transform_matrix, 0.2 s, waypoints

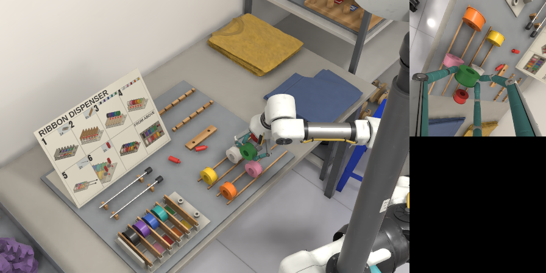R 650 -119 129, 41 16 -90, 83 34 44, 42, tips 0 -61 200, 9 5 199, -10 4 200. Base. Camera -334 449 1449, 61 -26 -75, -40 -92 0
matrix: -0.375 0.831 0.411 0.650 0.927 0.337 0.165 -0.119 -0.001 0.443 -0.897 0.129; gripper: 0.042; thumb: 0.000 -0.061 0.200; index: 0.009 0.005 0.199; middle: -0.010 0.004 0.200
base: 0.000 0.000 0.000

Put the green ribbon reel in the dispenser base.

matrix: -0.375 0.826 0.420 0.638 0.927 0.334 0.170 -0.051 0.000 0.453 -0.891 0.130; gripper: 0.027; thumb: 0.000 -0.051 0.200; index: 0.008 -0.002 0.198; middle: -0.010 -0.002 0.199
